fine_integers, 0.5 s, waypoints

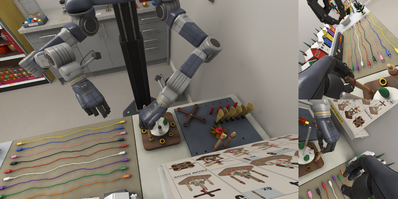R 512 -172 268, 0 0 -100, 86 51 0, 17, tips 15 31 124, 24 63 126, 6 63 125, -10 40 66, -21 39 60. L 556 -8 161, 8 -11 -99, -26 96 -13, 5, tips 16 -37 123, 25 -59 126, 6 -56 125, -10 -43 56, -22 -42 51. Base. Camera 883 -16 708, -65 5 -76, 19 98 -9
51177,-17152,26788,-15580,-27264,-38,1673,1517,3110,12426,2380,6305,12551,575,6260,12490,-982,4031,6595,-2141,3879,5951,55636,-802,16079,-4149,30452,-1822,474,1577,-3731,12336,2485,-5855,12556,628,-5555,12480,-1043,-4313,5579,-2183,-4165,5118,0,0,0

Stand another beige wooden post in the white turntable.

51247,-17137,26759,-15577,-27258,-34,1647,1529,3086,12430,2378,6312,12550,574,6253,12493,-987,4027,6605,-2099,3918,5954,55484,-458,14250,-4077,30460,-2003,0,1757,-5367,11735,2100,-4557,12061,580,-4627,11985,-1021,-4265,5588,-2119,-4110,5152,-17,-11,-3
